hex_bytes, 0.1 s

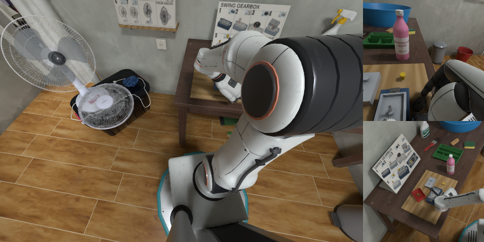R 283 542 503, 25 88 40, 83 2 -56, 25, tips 21 34 177, 21 99 178, 9 62 105, -14 57 94, -30 55 85. Camera 1307, 0 86 51, 100 0 0

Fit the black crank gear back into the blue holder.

800800800800800800D00800800800800800800800800800800800800800800800
